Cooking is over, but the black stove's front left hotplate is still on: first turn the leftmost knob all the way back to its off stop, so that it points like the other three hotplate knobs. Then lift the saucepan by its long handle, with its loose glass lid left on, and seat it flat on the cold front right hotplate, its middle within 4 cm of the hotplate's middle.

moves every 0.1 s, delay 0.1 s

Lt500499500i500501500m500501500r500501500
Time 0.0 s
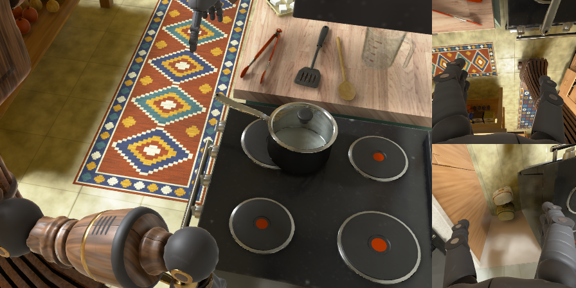C549 R489716332500600500535500594126t500425645i523574647m500574647r477574647e413685360 L491710530500600500465500406126t500576645i523426647m500426647r477426647e420645579

L498502498t500491500i500509500m500509500r500509500
L496505495499499501500t500488500i500512500m500512500r500512500
L490512489498497502500t500489500i500511500m500511500r500511500
L482519483498495502500t500491500i500511500m500511500r500511500
R499499500 L475526479497494503500t500493500i500511500m500511500r500511500
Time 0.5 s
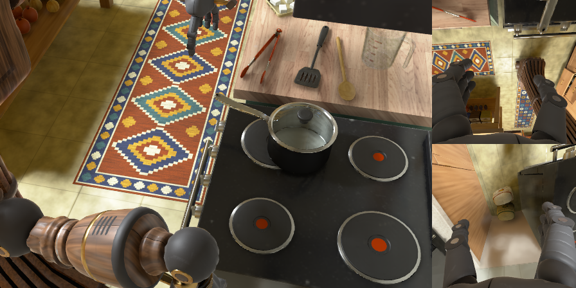C549 R489716332500600500535500594126t500425645i523574647m500574647r477574647e413685360 L489713527499600498467498405110t500565645i523438647m500438647r477438647e420650578

L471530477495493504500t500494500i500511500m500511500r500511500
L470533476493492503500t500494500i500511500m500511500r500511500
L472535477492490502500t500493499i500511500m500511500r500511500
L475538479490489502500t500492499i500511500m500511500r500511500
L479539482488488501500t500491500i500511500m500511500r500511500
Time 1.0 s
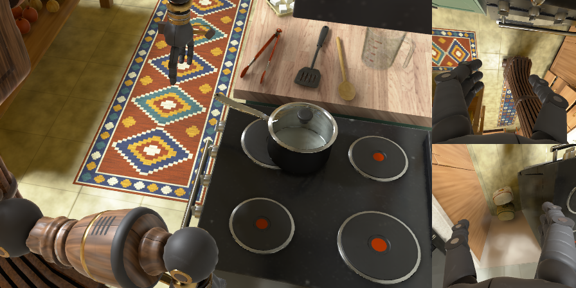C549 R489716332500600500535500594126t500425645i523574647m500574647r477574647e413685360 L472732513494599486485485402082t500555645i523455647m500455647r477455647e418648579

L484537487488488500500t500491500i500505500m500505500r500505500
L489534491487488499500t500490500i500505500m500505500r500505500
L493531494487488497500t500490500
L495528497487488497500t500490500
L497524499487487497500t500494499i500505499m500505499r500505499
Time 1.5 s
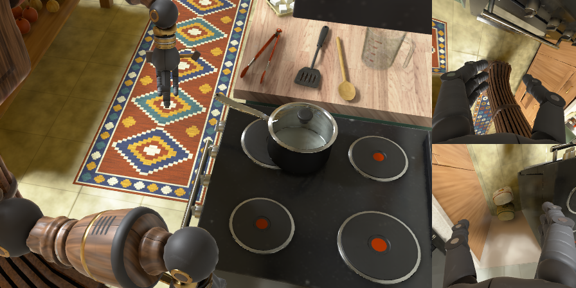C549 R489716332500600500535500594126t500425645i523574647m500574647r477574647e413685360 L465751507501592462506462408060t500542645i523464647m500464647r477464647e411654581

L499521501488487496500t500497500i500501500m500501500r500501500
L500519503488488496500t500493499i500503500m500503500r500503500
L501517504488488495500t500499500i500498500m500498500r500498500
L503515504488488495500
L504514503488487495500t500501500i500498500m500498500r500498500
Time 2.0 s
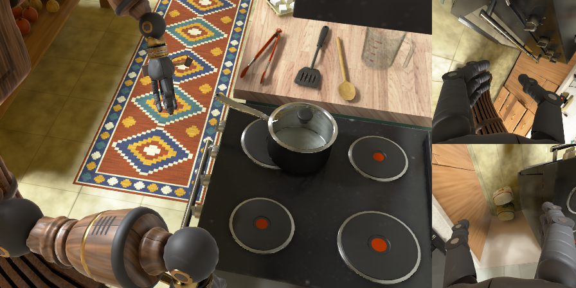C549 R489716332500600500535500594126t500425645i523574647m500574647r477574647e413685360 L465762508517582445522442421051t500536645i523467647m500467647r477467647e401662582

L505512502489487495500
L505511502489487495500
L506510502489487495500
L508510502489487495500
L509509501489487494500
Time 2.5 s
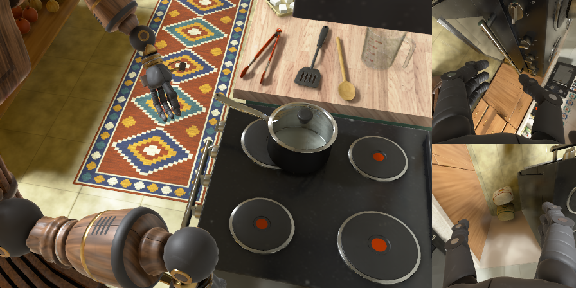C549 R489716332500600500535500594126t500425645i523574647m500574647r477574647e413685360 L469769509541564435534423446053t500536645i523465647m500465647r477465647e386677578

L508509501489487494500
L508509500489487495500
L509508500489487495500
L509507500489487494500
L509508500489487494500
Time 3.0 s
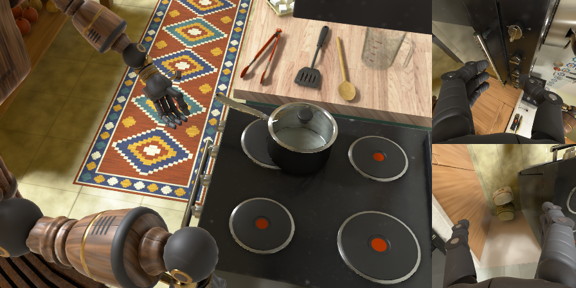C549 R489716332500600500535500594126t500425645i523574647m500574647r477574647e413685360 L474773510563544436536411473053t500536645i523465647m500465647r477465647e375692568

L509508500490486495500
L508507500490486495500
L508507500489487495500
L508506499489487494500
L508506499490486494500
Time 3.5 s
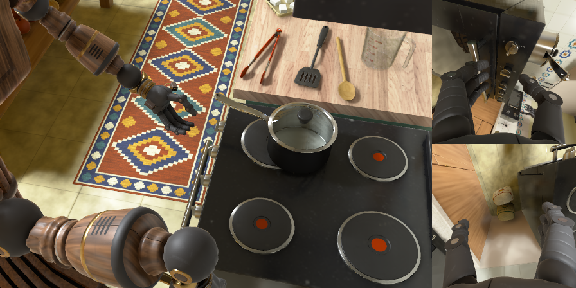C549 R489716332500600500535500594126t500425645i523574647m500574647r477574647e413685360 L480777510581525447530405501053t500536645i523465647m500465647r477465647e369705555

L508506499490486495500
L508506499490487495500
L507506499490487495500
L507505499490487495500
L507504499491488495500
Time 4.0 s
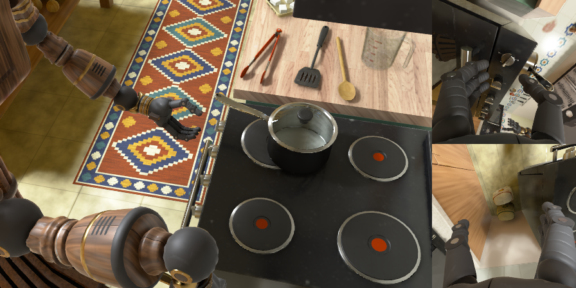C549 R489716332500600500535500594126t500425645i523574647m500574647r477574647e413685360 L484780510594507467517405526053t500536645i523465647m500465647r477465647e369715540

L505503499493490497500
L503502500495494498500
L502501500498497499500
L500500500
hold
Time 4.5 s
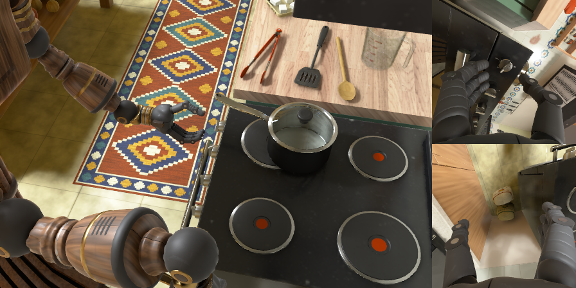C549 R489716332500600500535500594126t500425645i523574647m500574647r477574647e413685360 L487782510598500479508407537053t500536645i523465647m500465647r477465647e371720531

hold
hold
L504499499
L509499498
L516498497499500499500
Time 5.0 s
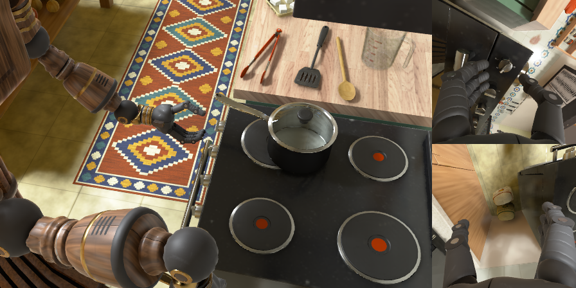C549 R489716332500600500535500594126t500425645i523574647m500574647r477574647e413685360 L488781509598500479508407537053t500536645i523465647m500465647r477465647e371720531

L521498497
L522498496
L520499496t500496500i500504500m500504500r500504500
L517499497t500488500i500512500m500512500r500512500
L513499498t500493499i500503500m500503500r500503500
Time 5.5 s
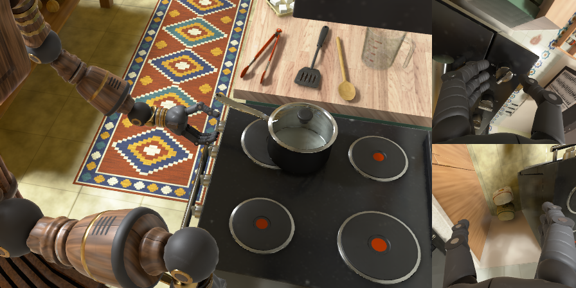C549 R489716332500600500535500594126t500425645i523574647m500574647r477574647e413685360 L499781507598499479507408538050t500535645i523467647m500467647r477467647e379722528

L510499498t500498500i500502500m500502500r500502500
L508499498t500495500i500505500m500505500r500505500
Lt500489498i500507499m500507499r500507499
Lt500497500i500503500m500503500r500503500
Lt500495499i500503499m500503499r500503499
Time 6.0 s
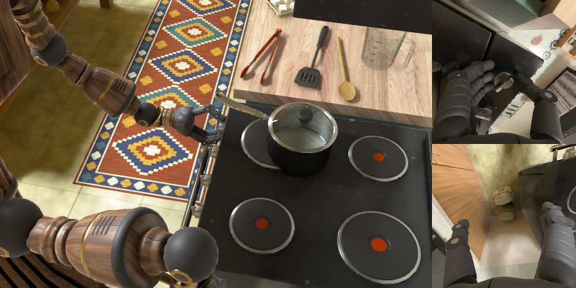C549 R489716332500600500535500594126t500425645i523574647m500574647r477574647e413685360 L503780506598499479507408538033t500526645i523476646m500475647r477476646e384722526

Lt500485495i500507498m500509498r500507498
L500500500t500475489i500513496m500515495r500513496
Lt500474488i500512496m500516495r500512496
L499501500499500501500t500474489i500510497m500518495r500510497
L499502499491500502500i500505499m500520494r500506499
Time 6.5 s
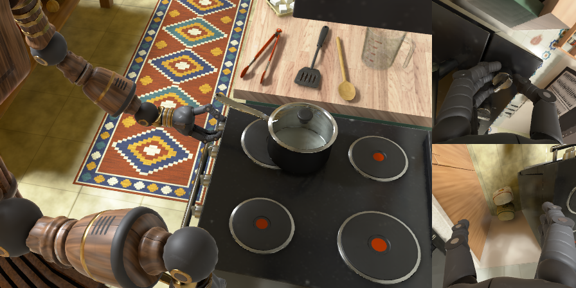C549 R489715332500600500535500594126t500425645i523574647m500574647r477574647e413685360 L503780507598499479507408538030t500522643i523488643m500474646r477485643e384722526

L499502499482500504500m500521494
L499502499472500506500
L499502499463500507500
L499501499456500508500
L499501499452500510500
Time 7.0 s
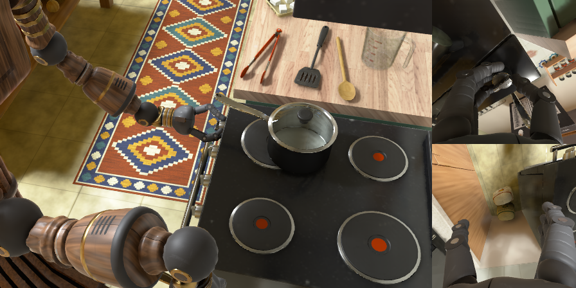C549 R489716332500600500535500594126t500425645i523574647m500574647r477574647e413685360 L503780507598499479516438576030t500522644i523491642m500474647r477486644e384722526

L499500498451500510500
L499500498451500510500
L499499498451500509500
L499499499453500509500
L499498499460500508500
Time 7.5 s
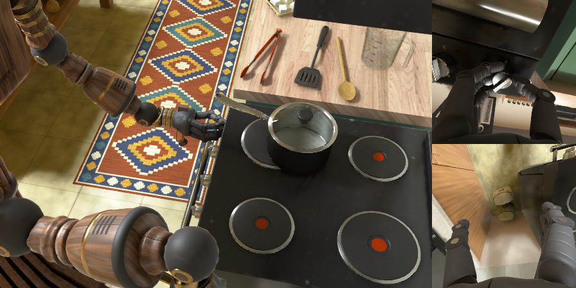C549 R489716332500600500535500594126t500425645i523574647m500574647r477574647e413685360 L503781507598500479520526594030t500521643i523491642m500473647r477486644e384722526

L499497499467499506500
L499497499475499504500t500477490m500523493r500507497
L499497500482500503500
L499497500487500502500
L499497500490500502500
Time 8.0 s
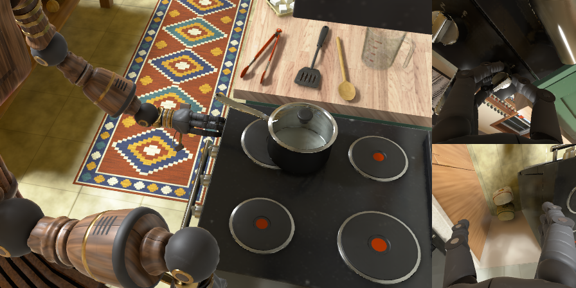C549 R489716332500600500535500594126t500425645i523574647m500574647r477574647e413685360 L503781506598500479515570569030t500521644i523491642m500473647r477486644e384722526

L500497500491500502500
L499497500491499502500
Lr500502500
L499498500498500500500
hold
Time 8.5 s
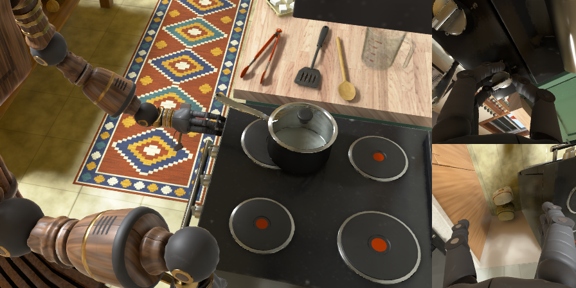C549 R489716332500600500535500594126t500425645i523574647m500574647r477574647e413685360 L503781506598501479512579560030t500521644i523492642m500473647r477489643e383722526

hold
L499499500500500500500
hold
hold
hold
